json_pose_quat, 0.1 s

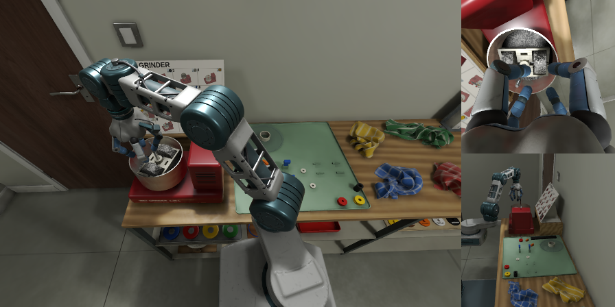R 427 454 268, 0 1 -100, -40 92 1, 50, tips 0 -32 157, 38 0 157, 0 37 157, -31 0 157. Base. Camera 15 163 774, 62 0 -79, -1 -100 0
{"arm": {"position": [0.427, 0.454, 0.268], "rotation": [0.001, -0.204, 0.979, 0.003], "gripper": 0.050, "thumb": [0.000, -0.032, 0.157], "index": [0.038, 0.000, 0.157], "middle": [0.000, 0.037, 0.157], "ring": [-0.031, 0.000, 0.157]}, "base": [0.000, 0.000, 0.000]}

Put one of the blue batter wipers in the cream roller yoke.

{"arm": {"position": [0.428, 0.439, 0.296], "rotation": [0.000, -0.195, 0.981, 0.000], "gripper": 0.045, "thumb": [0.000, -0.031, 0.158], "index": [0.033, 0.000, 0.158], "middle": [0.000, 0.033, 0.157], "ring": [-0.031, 0.000, 0.158]}}
